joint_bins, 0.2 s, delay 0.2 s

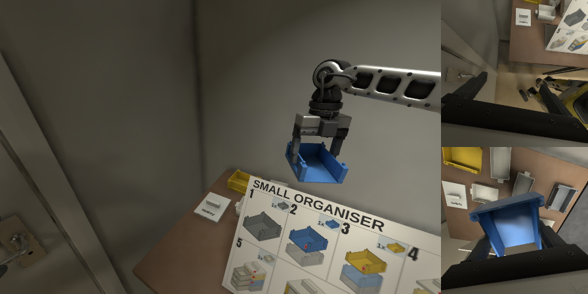R joints 115 44 -107 76 -70 99 39, 498 -288 1146, -9 1 -100, -15 -99 0, 87. L joints 7 68 36 138 -75 106 5, 297 294 1166, 36 -34 -87, -68 -73 0, 110. Torso joints 483. Base. Head -5 27. Camera 131 -8 1385, 88 -7 -46, -8 -100 0

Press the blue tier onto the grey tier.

115 143 123 130 120 114 133 179 128 128 128 128 128 128 128 255 128 128 128 128 128 128
